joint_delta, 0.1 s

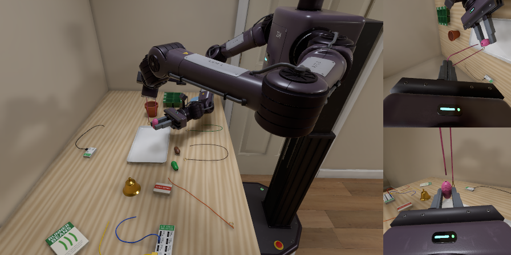R joints 58 25 -117 86 52 -15 -118, 561 70 925, 76 64 1, 64 -76 0, 22. L joints 88 58 -87 102 -37 21 146, 568 76 1100, 27 -79 -54, 13 59 -80, 1. Torso joints 758. Base. Camera 400 776 1404, 2 -83 -56, -100 -4 3

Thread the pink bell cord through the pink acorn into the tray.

R502504500506499499499479 L500500500500500500500499
